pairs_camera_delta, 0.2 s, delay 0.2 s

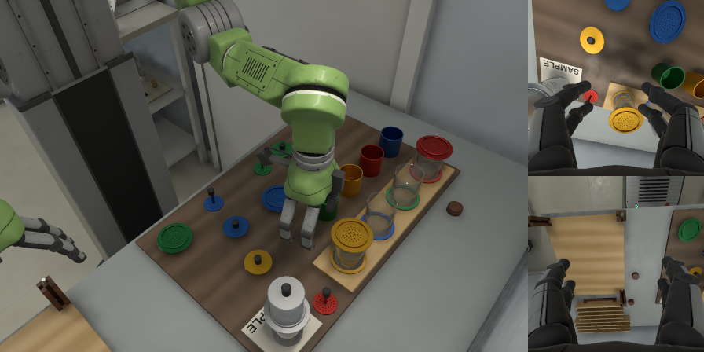R -324 142 558, 5 68 73, 70 -55 46, 126, tips 18 -74 147, 18 74 147, -18 74 147, -18 -74 147. L 79 76 711, 6 68 73, 47 -66 58, 71, tips 19 43 146, 18 -44 146, -18 -43 146, -18 43 146. Base. Camera 702, -5 -68 -73

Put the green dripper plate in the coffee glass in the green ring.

R: position x=+0 y=+0 z=+0 | L: position x=-91 y=+9 z=+34 rotation rx=+0.2 ry=-0.3 rz=+0.3 grip=-1 index index_x=+0 index_y=+0 index_z=+0 middle middle_x=+0 middle_y=+0 middle_z=+0 ring ring_x=+0 ring_y=+0 ring_z=+0 | base forward=+0 left=+0 turn_left=+0.0
